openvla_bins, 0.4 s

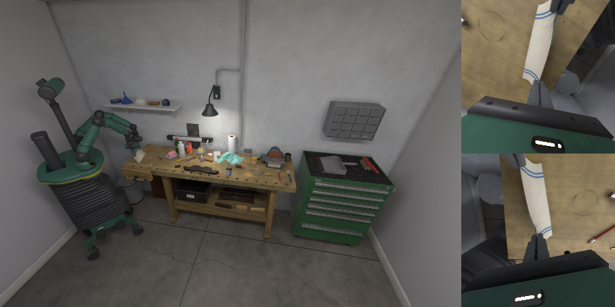R -1029 22 2010, 0 85 53, 100 -4 7, 2. L -1042 -62 2145, 0 85 53, -100 4 -7, 2. Base. Camera 1163, 0 -85 -53

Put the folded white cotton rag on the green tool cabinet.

131 81 89 128 106 114 1 116 85 83 127 106 113 1 128 128 128
